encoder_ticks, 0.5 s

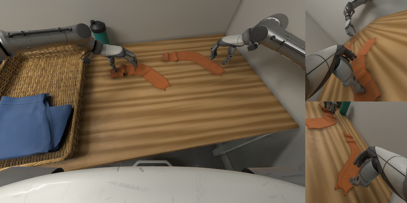R joints 43 67 -40 101 83 -57 -10, 673 -344 847, 0 0 -100, 70 71 0, 45, tips 14 20 134, 25 81 136, 6 82 136, -11 82 131. L joints 69 61 -77 97 128 -35 -56, 646 146 815, 5 -27 -96, -17 95 -27, 100, tips 9 7 133, 25 -109 135, 7 -109 135, -11 -109 132. Torso joints 632. Base. Head 0 58. Camera 124 -1 1316, 53 0 -85, 0 -100 0
2541,2809,1590,3196,2994,1395,1939,45,14,20,134,25,81,136,6,82,136,-11,82,131,2830,2739,1170,3154,3503,1652,1416,100,9,7,133,25,-109,135,7,-109,135,-11,-109,132,632,0,0,2048,2049,2709

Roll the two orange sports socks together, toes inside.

2533,2813,1591,3198,2989,1400,1946,45,14,20,134,25,81,135,6,81,136,-11,82,131,2827,2734,1170,3150,3500,1654,1415,99,9,7,133,25,-109,135,7,-109,135,-11,-109,131,632,0,0,2048,2049,2708
